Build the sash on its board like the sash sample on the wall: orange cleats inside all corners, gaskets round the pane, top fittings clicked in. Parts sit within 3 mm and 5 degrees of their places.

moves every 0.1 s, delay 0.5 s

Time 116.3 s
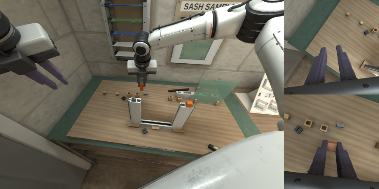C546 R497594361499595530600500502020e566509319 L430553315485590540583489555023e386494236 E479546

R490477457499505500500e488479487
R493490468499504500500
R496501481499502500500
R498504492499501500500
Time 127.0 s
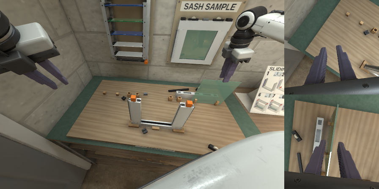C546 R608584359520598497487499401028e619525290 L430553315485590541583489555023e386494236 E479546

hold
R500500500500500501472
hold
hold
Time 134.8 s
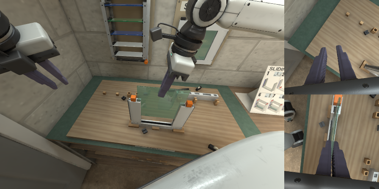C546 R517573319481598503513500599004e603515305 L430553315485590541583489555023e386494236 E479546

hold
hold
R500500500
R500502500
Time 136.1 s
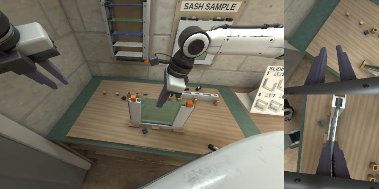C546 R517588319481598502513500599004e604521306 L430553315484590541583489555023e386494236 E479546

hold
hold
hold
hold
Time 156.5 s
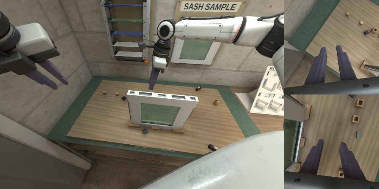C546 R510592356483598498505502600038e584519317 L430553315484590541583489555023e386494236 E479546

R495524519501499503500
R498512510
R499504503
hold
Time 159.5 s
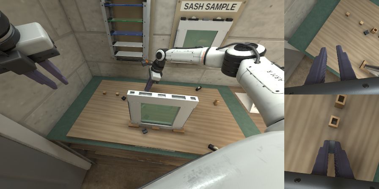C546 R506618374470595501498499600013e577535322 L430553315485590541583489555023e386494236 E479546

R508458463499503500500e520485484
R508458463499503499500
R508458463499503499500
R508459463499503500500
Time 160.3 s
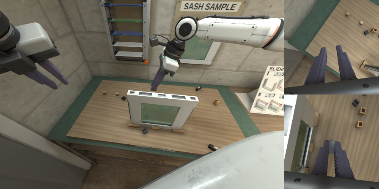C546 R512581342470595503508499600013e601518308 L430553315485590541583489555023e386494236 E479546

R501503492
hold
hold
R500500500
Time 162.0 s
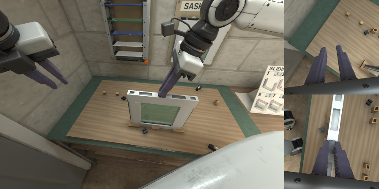C546 R517569319470595504513500599013e610516300 L430553315484590541583489555023e386494236 E479546

R499513500
R499515500
R499515500499500500500
hold
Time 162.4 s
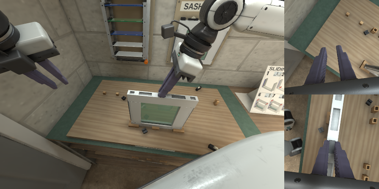C546 R517570320470595505514499599013e610517300 L430553315484590541583489555023e386494236 E479546

hold
R500508499
R500501499499500500510
R500500499
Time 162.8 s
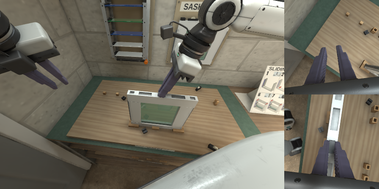C545 R517570320470595505514499599013e609517301 L430553315484590541583489555023e386494236 E479546

hold
hold
R500500500
hold
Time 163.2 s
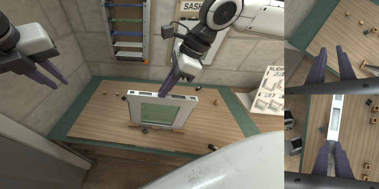C546 R517570320470595504514500599013e610517300 L430553315485590541583489555023e386494236 E479546

hold
hold
R503490503499503499500
R509481508498507498517
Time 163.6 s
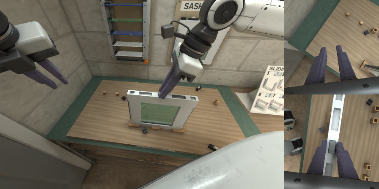C546 R517570319470595504514500599023e610517300 L430552315485590541583489555023e386494236 E479546

R522486519497515497500
R534497529495524496500e509503492
R540510533494529495500e510506492
R541520533495530494500e509508493
R540526533496529494500
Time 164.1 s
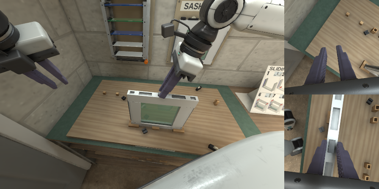C546 R518568320471595504515501599023e609516300 L430553315484590541583489555023e386494236 E479546

R539527533497529495500
R540528533498529495500
R540527533499529495500
R539527533500529496500
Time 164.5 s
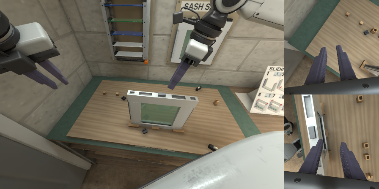C546 R531567331477597505546506588040e613518297 L430553315485590541583489555023e386494236 E479546

R539527533501529496500
R539527533501529496500e498503503
R539527533502529496500e496500505
R538526533503529496500
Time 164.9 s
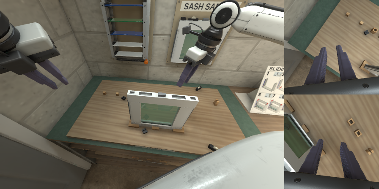C546 R549579345488599507581506559040e615522295 L430553315485590541583489555023e386494236 E479546

R538526533503529496500
R538526533504529497500
R538526533505529497500
R539526534506529497500
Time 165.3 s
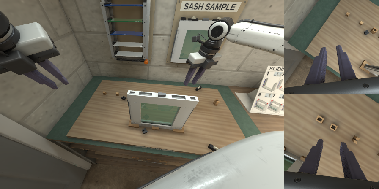C546 R566591360498600510598500518040e616525296 L430553315485590541583489555023e386494236 E479546

R538527534507529497500e482505516
R537527534508528498500e479509519
R536524533508526498500e475512520
R528520525507521498500e478514517
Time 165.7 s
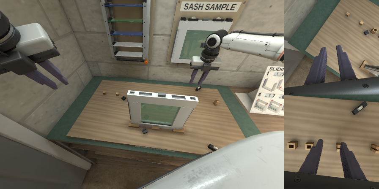C546 R584603374508599512596495473040e612527300 L430553315485590541583489555023e386494236 E479546

R518513518505514498500
R508506510503507499500
R502501504502502500500
hold
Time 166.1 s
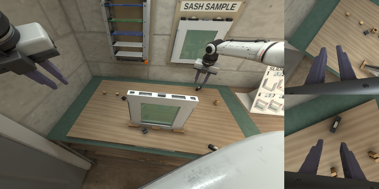C546 R601614389518597514574496433040e604530308 L430553315484590541583489555023e386494236 E479546

hold
hold
hold
R500509500
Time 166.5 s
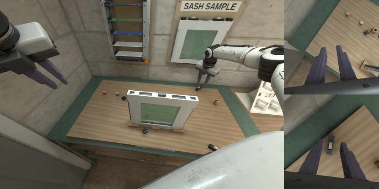C546 R611620396524596516557499418040e596535313 L430553315484590541583489555023e386494236 E479546

R500517499
R499520499
R500519500
R500516500
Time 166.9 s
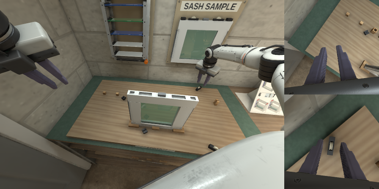C546 R611620397524596517557500418040e596535313 L430553315484590541583489555023e386494236 E479546

R499511500
R500505500
hold
hold
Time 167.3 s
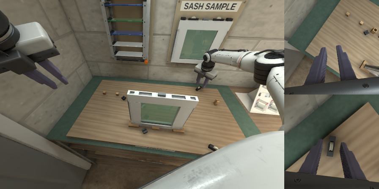C546 R610627396524596517557500418040e595538314 L430553315484590541583489555023e386494236 E479546

R500501500500500500460
hold
R500500500
hold
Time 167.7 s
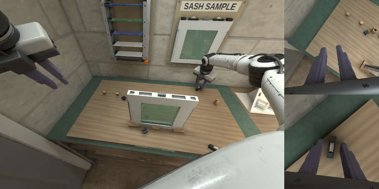C546 R610631397524596517557500418040e594541315 L430553315484590541583489555023e386494236 E479546

hold
hold
hold
hold
R496489498500498500500
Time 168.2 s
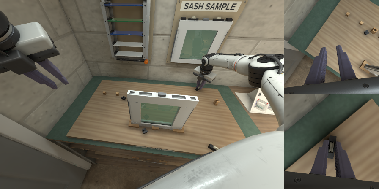C546 R610631397524596517557500418015e593541315 L430553315484590541583489555023e386494236 E479546

R491479494500494500500
R480475486499487500500
R469474480499481500500
R462473476500476500500
R458472473500473500500
R456472471499473500500
R456473471498473500500
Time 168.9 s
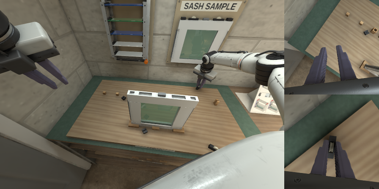C546 R609627395523596518560500420015e597537312 L430553315485590540583489555023e386494236 E479546

R456473472499473500500
R456473471499472501500
R455473470499472501500
R455473470499472500500
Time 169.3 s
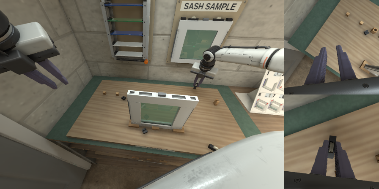C546 R593615385517595526584500446015e611530302 L430553315485590540583489555023e386494236 E479546

R456473471499473500500e500492499
R456473470498473500500e497488502
R455473470499472500500
R456473470499472500500
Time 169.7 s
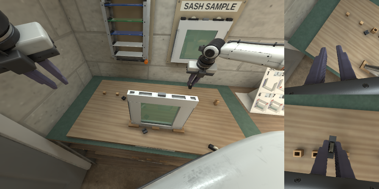C546 R574603373505595530599500484015e617529295 L430553315485590540583489555023e386494236 E479546

R456473469499472500500
R457473469499473500500
R457473470499473500500
R457473469499473500500e483481513
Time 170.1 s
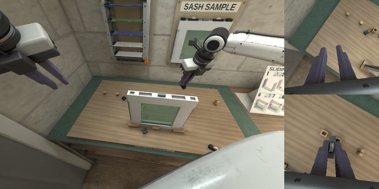C546 R554590360493595529597500526015e617527293 L430553315484590541583489555023e386494236 E479546

R457473469500473501500e479479513
R457473469500473501500
R457480469499473500500
R458489469499473500500
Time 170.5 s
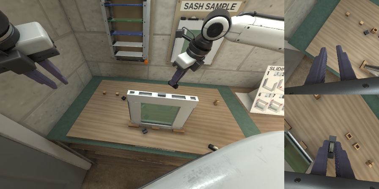C546 R534578346482596523577499563015e613522297 L430553315484590541583489555023e386494236 E479546

R468500476500479501500
R481508486500488501500e489499507
R492508494499495501500e496499502
hold
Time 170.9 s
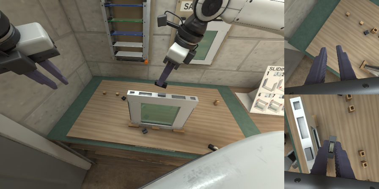C546 R515566332475596514545499589015e604513304 L430553315484590541583489555023e386494236 E479546

R500500500500500500500
hold
hold
R500502501
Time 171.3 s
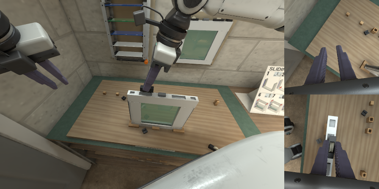C546 R501565322472596505515499599015e594510309 L430553315484590541583489555023e386494236 E479546

R500504501501500501500
R500505501
R501506501
R500506500
R500505500
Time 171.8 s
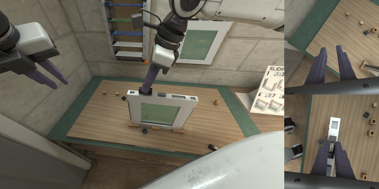C546 R501566322472596504514500599015e594509309 L430553315484590541583489555023e386494236 E479546

R500505500
R500506500
R500506500
R500505500
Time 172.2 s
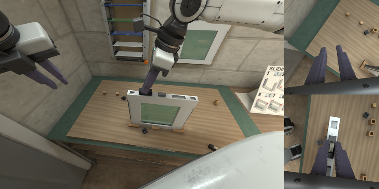C546 R501568322471595505514499599015e595511309 L430553315484590541583489555023e386494236 E479546

R500507500
R500510500
R500512500
R499514500
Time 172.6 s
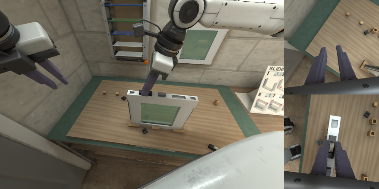C546 R501570322471596505514499599015e595512310 L430553315484590541583489555023e386494236 E479546

hold
hold
R500507501
R501500500499499499510
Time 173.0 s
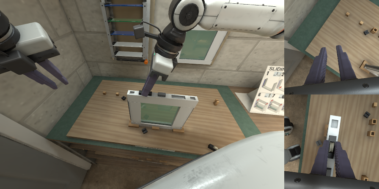C546 R501571322470595505514499599015e595512310 L430553315484590541583489555023e386494236 E479546

R501499500
hold
hold
R500499500
hold
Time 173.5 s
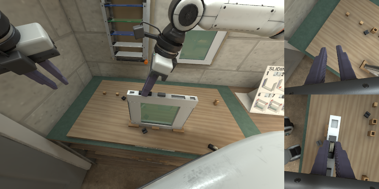C546 R501571322470595505514499599015e595512310 L430553315484590541583489555023e386494236 E479546

hold
hold
R501488497500501499500 L502502494493500497500
R502478492500501497500 L505503487485500494500
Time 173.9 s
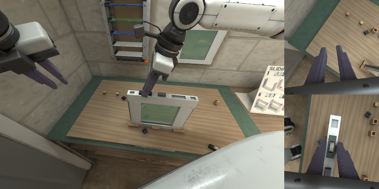C546 R501571322471595504513500599025e595512310 L430553315484590541583489555023e386494236 E479546

R505481479499501492500e489479498 L508502482479500492500
R508490466498501488500 L509502479476500491500
R509504459498501486500 L507501483480500492500
R510514459498502485500 L505501489487500495500
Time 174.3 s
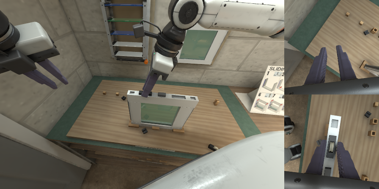C546 R501570322471596504513500599025e595512310 L430553314485591539583490555023e386494236 E479546

R508514467498501488500 L502501494493500498500
R506510478498501492500
R503505489e493495500
Re499497499
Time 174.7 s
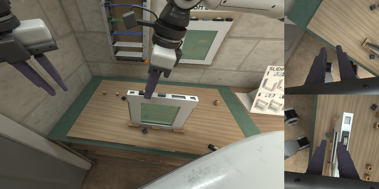C546 R503563311484599503515499599025e590504309 L433554307497600509582498557023e389496242 E479546

hold
hold
B500500499
B500500492
